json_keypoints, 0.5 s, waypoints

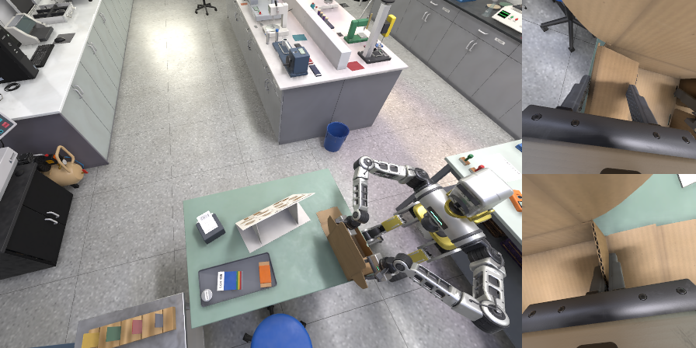R 547 -126 20, 43 0 -90, -2 -100 0, 2. L 532 87 78, 46 -17 -87, -3 -98 18, 58. Base. Camera 1051 132 1241, -17 -53 -83, -95 32 -1
{"right": {"points": [495.5, -126.0, 128.7, 547.5, -115.3, 20.5, 547.1, -137.7, 20.4]}, "left": {"points": [476.7, 107.2, 182.3, 531.4, 48.9, 84.7, 533.4, 125.4, 71.1]}, "base": [0.0, 0.0, 0.000]}

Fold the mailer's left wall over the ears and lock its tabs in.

{"right": {"points": [487.8, -128.2, 110.2, 545.6, -118.8, 4.9, 545.3, -139.2, 4.9]}, "left": {"points": [477.3, 107.3, 181.6, 531.8, 48.6, 84.2, 534.1, 124.8, 70.4]}, "base": [0.1, -0.1, 0.000]}
